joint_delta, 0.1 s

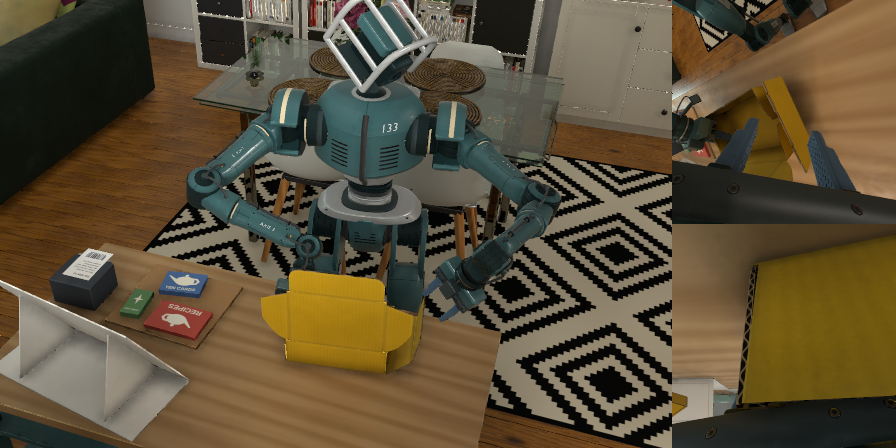R joints 79 31 -105 107 32 -76 90, 525 -113 30, 65 -10 -75, 1 99 -11, 32. L joints 80 45 -73 73 111 -96 -11, 509 221 159, -22 -46 -86, 61 62 -49, 56. Torso joints 421. Base. Camera 1765 191 1252, -81 -13 -58, -17 99 1

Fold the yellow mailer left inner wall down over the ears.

R492495491494474496515500 L461554512479550546555507 T498 B500500500
